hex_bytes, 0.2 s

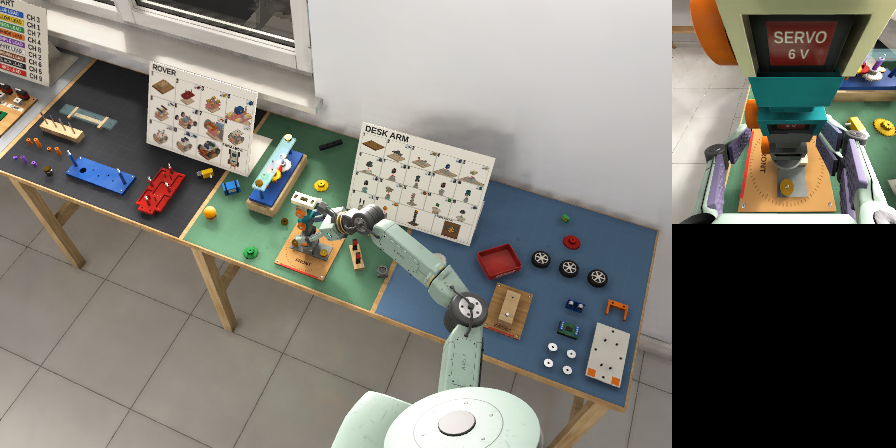R -134 1526 1060, -72 61 33, 41 0 91, 82. Base. Camera 1669, -3 82 57, 100 3 0

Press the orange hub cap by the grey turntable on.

7318018A280080080051E800800800
